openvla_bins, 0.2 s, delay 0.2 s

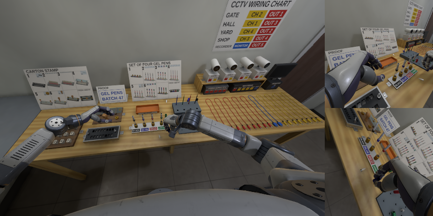R 41 132 661, -1 66 75, -70 -54 47, 6, tips 15 34 124, 24 54 126, 6 57 125, -10 41 61, -22 40 55. L -297 52 621, 72 36 59, -14 91 -39, 24, tips 15 -27 124, 21 -66 126, 4 -66 126, -12 -67 122, -27 -69 109. Base. Head -7 49. Camera 655, 0 -66 -75

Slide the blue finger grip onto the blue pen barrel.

108 104 113 128 128 126 0 128 128 128 128 128 128 128 127 128 128 129 127 128 128 128 128 128 128 128 128 128 64 128 128 128 128 128 128 128 128 128 128 128 128 128 128 128 128 128 128 128 128
